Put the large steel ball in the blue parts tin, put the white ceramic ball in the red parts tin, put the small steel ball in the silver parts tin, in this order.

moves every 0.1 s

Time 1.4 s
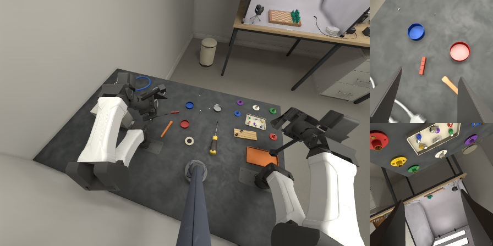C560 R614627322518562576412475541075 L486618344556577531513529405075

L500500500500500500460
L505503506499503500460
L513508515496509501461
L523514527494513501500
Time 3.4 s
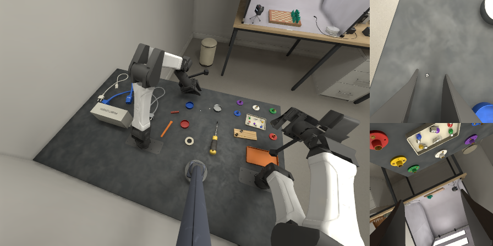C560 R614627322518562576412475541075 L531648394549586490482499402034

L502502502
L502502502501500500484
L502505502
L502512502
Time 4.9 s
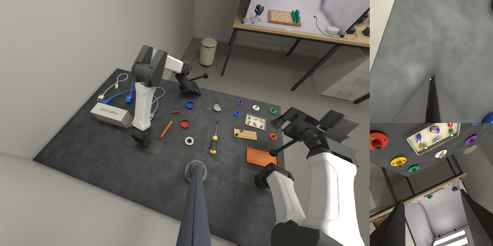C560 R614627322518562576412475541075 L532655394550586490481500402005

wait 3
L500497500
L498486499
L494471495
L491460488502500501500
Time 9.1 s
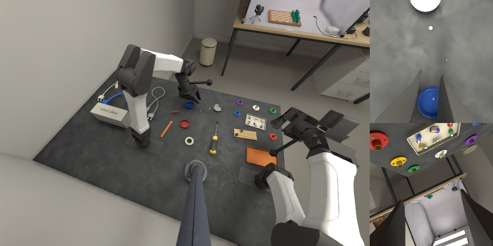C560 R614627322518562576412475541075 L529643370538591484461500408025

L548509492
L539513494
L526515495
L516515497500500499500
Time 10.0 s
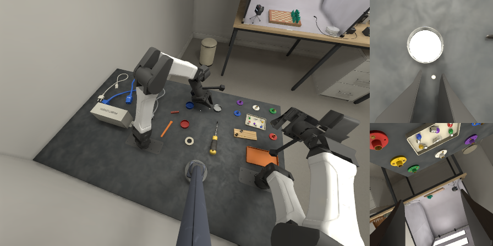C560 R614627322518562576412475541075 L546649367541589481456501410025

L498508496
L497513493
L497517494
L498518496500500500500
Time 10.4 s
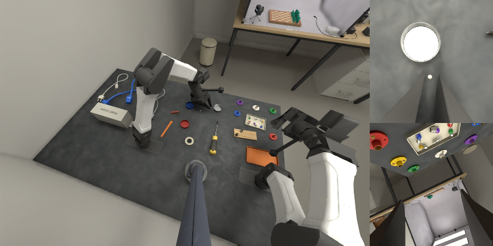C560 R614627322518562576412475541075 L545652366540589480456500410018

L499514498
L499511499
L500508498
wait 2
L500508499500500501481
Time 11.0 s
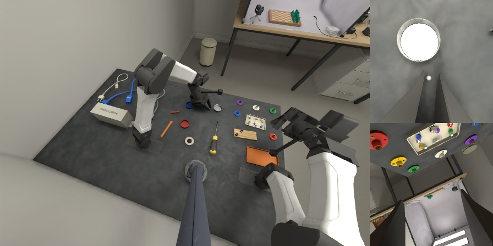C560 R614627322518562576412475541075 L545655366541589480456500410019

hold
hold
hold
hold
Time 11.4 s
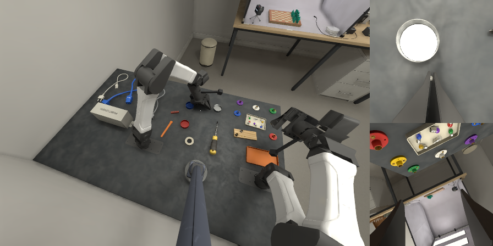C560 R614627322518562576412475541075 L545654366541589480456500410004

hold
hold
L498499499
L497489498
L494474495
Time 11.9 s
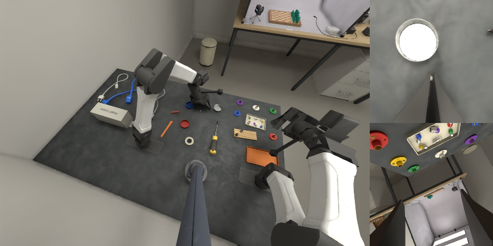C560 R614627322518562576412475541075 L544654365541589479456499410004

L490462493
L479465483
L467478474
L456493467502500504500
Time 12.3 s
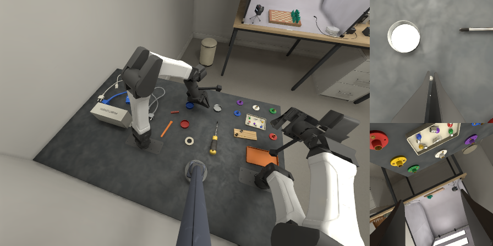C560 R614627322518562576412475541075 L537642359541589480456500410006

L453500465503500507500
L453501464504500509500
L452501465505499509500
L456504467505499510500
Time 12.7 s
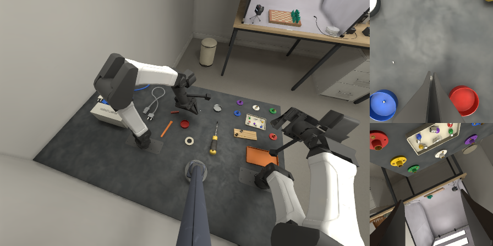C560 R614627322518562576412475541075 L520642347533593485457500410004

L461507471504500510500
L471511479503500509500
L480512486503499507500
L489509491502499505500
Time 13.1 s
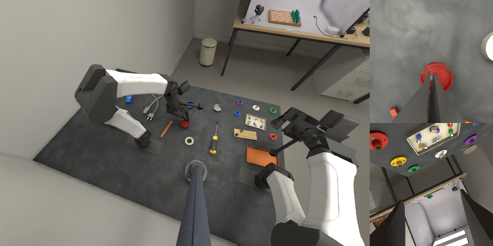C560 R614627322518562576412475541075 L509645338523597490457500410004

hold
L498501499500500501500
hold
hold
L497508497
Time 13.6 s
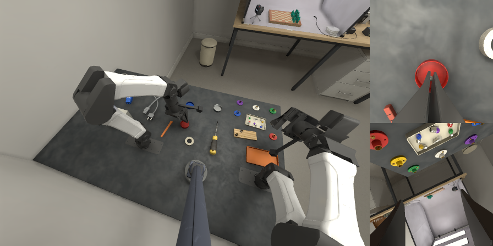C560 R614627322518562576412475541075 L508646337521597490457500410004

L496516496
L496522496
L498522498
L499519500
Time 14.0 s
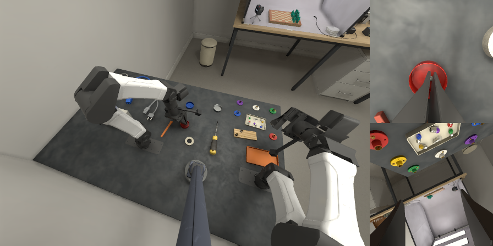C560 R614627322518562576412475541075 L507653336521597490457500410004

L498515500
hold
hold
hold
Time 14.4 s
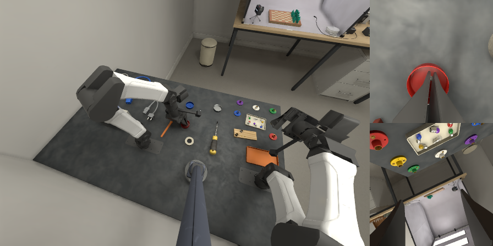C560 R614627322518562576412475541075 L508655337522597491457501410004

L496506498499500502510
L496506498499500502509
hold
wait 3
L497496498
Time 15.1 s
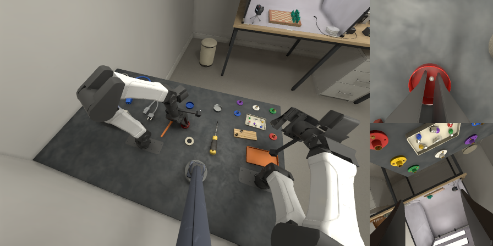C560 R614627322518562576412475541075 L508655337522597491457501410013

L499484500
L506471509498499498500
L516464519498497493500
L526470528497496489500
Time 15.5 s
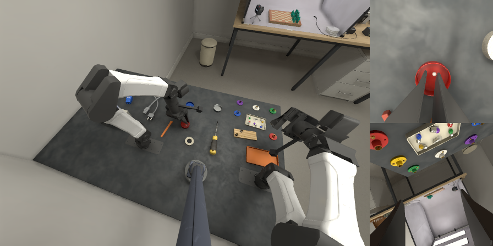C560 R614627322518562576412475541075 L510647339524596488458499409013

L533484535496496489512
L536497539496497491500
L538503540497498493500
L534508536
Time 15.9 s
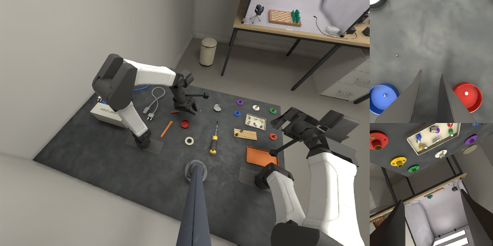C560 R614627322518562576412475541075 L522643353536592485463499407025

L529513531
L519516522
L510515514
L504510507
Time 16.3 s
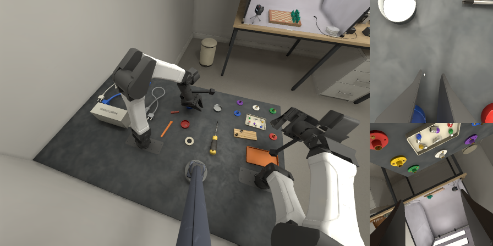C560 R614627322518562576412475541075 L530648361537592485463500407025

L503504504
hold
hold
L500506503500500499493
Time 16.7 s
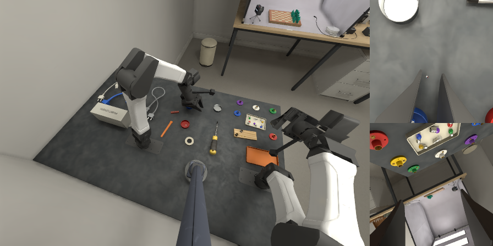C560 R614627322518562576412475541075 L531649362537592485463500407025

L499512504
L499517504
L499517502
L499514501
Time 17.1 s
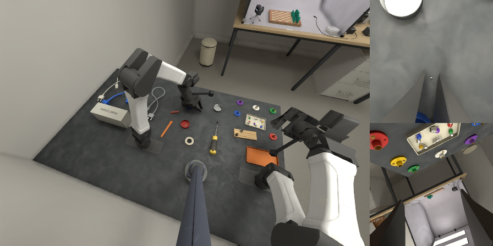C560 R614627322518562576412475541075 L531654363538591485463500407018

L499511500
hold
hold
L499509500500500501481
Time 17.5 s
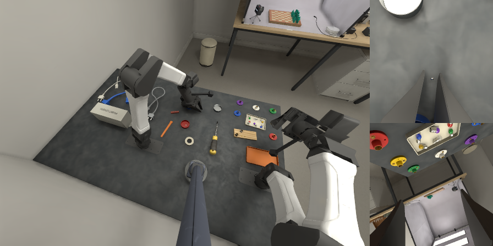C560 R614627322518562576412475541075 L531655363538591485463500407019

hold
hold
hold
hold
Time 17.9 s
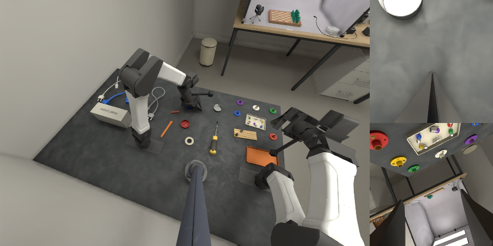C560 R614627322518562576412475541075 L531655363539591485463501407002

L497509501
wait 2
L497499500
L498487501
L504473502
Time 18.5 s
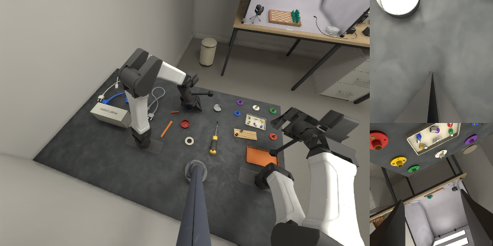C560 R614627322518562576412475541075 L530653362538591483462498407002

L515462506502500501500
L535467506504503502500
L551479504505507505500
L556495502505510509500
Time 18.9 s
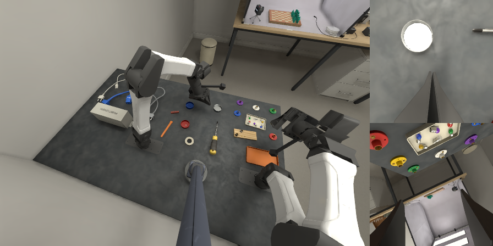C560 R614627322518562576412475541075 L544642365534593486458502410002

L549506501504511511500
L536513499503510511500
L525514499503509509500
L514511498502506506500
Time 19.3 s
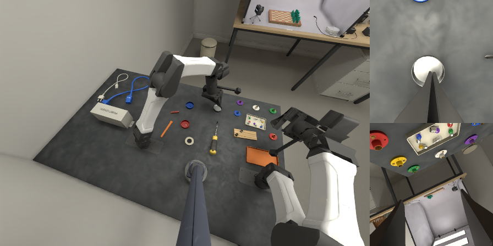C560 R614627322518562576412475541075 L557645365520597487447500415002

hold
hold
hold
L500509501
L499517501
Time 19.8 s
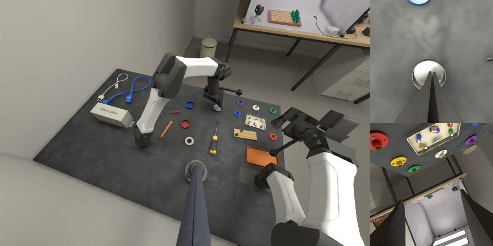C560 R614627322518562576412475541075 L558646365519597487446500416002

L499523499
L498525499
L498522499
L498517500
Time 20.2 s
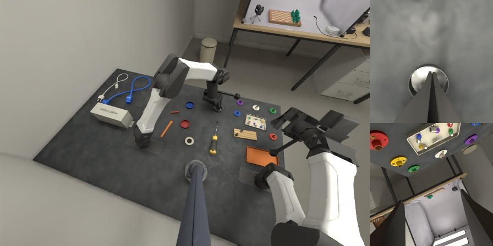C560 R614627322518562576412475541075 L558653365519597487446500416002

hold
hold
hold
L497507500500500501511
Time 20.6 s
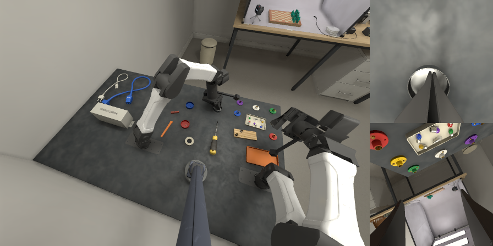C560 R614627322518562576412475541075 L558655365520597488446500416002

hold
hold
L496508498
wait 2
L496498499
L497487498
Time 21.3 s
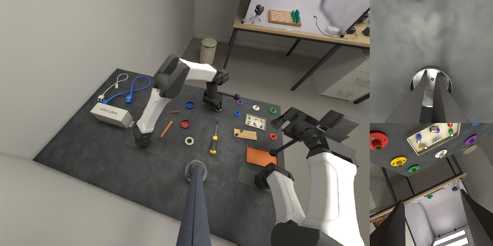C560 R614627322518562576412475541075 L558654365521597488445501416013

L496471500498497498500
L496458503497494493500
L490452505495492488500
L480455508494491487540
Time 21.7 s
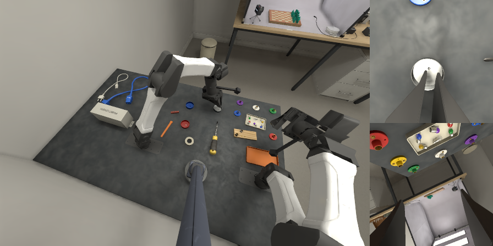C560 R614627322518562576412475541075 L556643365527595485450500413013

L468464509494491488540
L464471509494491489540
L467478507495493491530
L475483504496496493500
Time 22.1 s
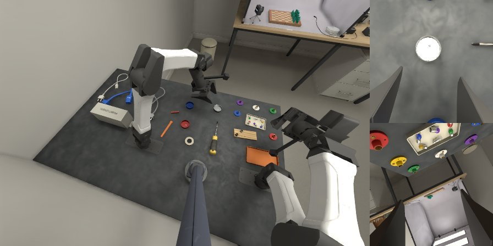C560 R614627322518562576412475541075 L545632369541590482460500408074

L486489502498498496500
hold
hold
hold
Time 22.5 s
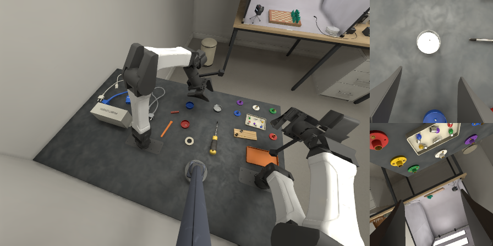C560 R614627322518562576412475541075 L541629370545587482463500407075

hold
L499498498
hold
hold
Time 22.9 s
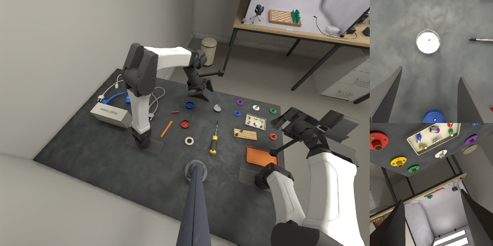C560 R614627322518562576412475541075 L541629370545587482462500407075

hold
hold
hold
hold
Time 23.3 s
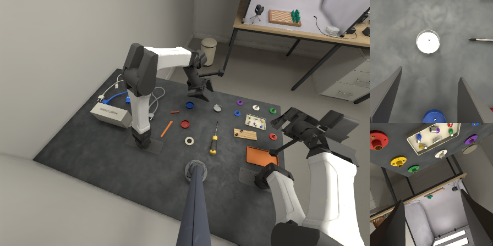C560 R614627322518562576412475541075 L541629370545587482462500407075

done
